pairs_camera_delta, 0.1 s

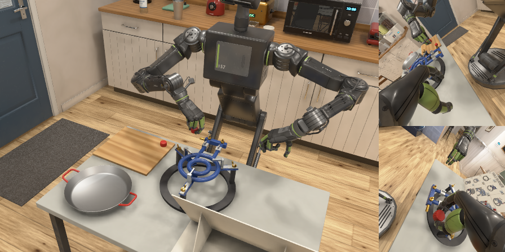R 22 14 1434, -2 83 56, 80 35 -49, 21, tips 15 26 125, 24 63 126, 6 61 125, -10 43 56, -22 42 51. L 337 100 1314, -2 81 59, 91 26 -32, 66, tips 15 -6 124, 23 -87 125, 6 -87 125, -10 -40 66, -22 -39 60. Base. Camera 967, 3 -83 -56

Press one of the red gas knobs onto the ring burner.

R: position x=+56 y=+2 z=-13 rotation rx=-0.3 ry=+1.5 rz=+0.5 grip=-15 thumb thumb_x=+2 thumb_y=+13 thumb_z=-3 index index_x=-1 index_y=-9 index_z=-3 middle middle_x=+0 middle_y=-5 middle_z=-2 ring ring_x=+0 ring_y=+0 ring_z=+0 little little_x=+1 little_y=-1 little_z=+1 | L: position x=+0 y=+0 z=+0 rotation rx=+0.1 ry=+0.0 rz=+0.1 grip=+1 thumb thumb_x=+0 thumb_y=+0 thumb_z=+0 index index_x=+0 index_y=+0 index_z=+0 middle middle_x=+0 middle_y=-1 middle_z=+0 ring ring_x=+0 ring_y=+0 ring_z=+0 little little_x=+1 little_y=+0 little_z=+0 | base forward=+0 left=+0 turn_left=+0.0
